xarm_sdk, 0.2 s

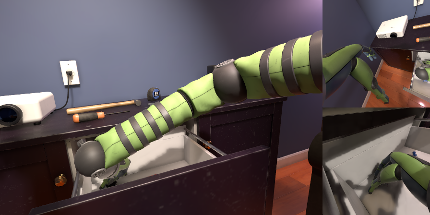R 767 -385 594, 52 -14 -84, -26 -97 0, 27, tips 16 10 146, 15 69 143, 6 35 80. L 670 -69 1055, 0 0 -100, -100 0 0, 118, tips 15 27 141, 23 -110 144, 6 -110 144. Camera 364 0 965, 43 -87 -23, -90 -42 -7
right.set_servo_cartesian([766.7, -385.1, 594.2, 179.9, -32.9, -15.1])
right.set_gripper_position(192)
right.move_thumb(15.7, 10.5, 146.2)
right.move_index(14.9, 69.2, 143.4)
right.move_middle(6.2, 35.0, 80.3)
left.set_servo_cartesian([669.7, -69.4, 1054.6, 179.9, 0.1, -90.0])
left.set_gripper_position(850)
left.move_thumb(15.1, 27.5, 140.9)
left.move_index(23.2, -110.2, 143.8)
left.move_middle(6.1, -110.3, 143.7)

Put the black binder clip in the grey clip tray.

right.set_servo_cartesian([768.2, -385.4, 592.1, 180.0, -33.0, -15.1])
right.set_gripper_position(177)
right.move_thumb(14.7, 11.7, 146.1)
right.move_index(14.9, 69.3, 143.4)
right.move_middle(6.1, 33.9, 81.3)
left.set_servo_cartesian([669.7, -69.6, 1054.5, 180.0, 0.1, -90.0])
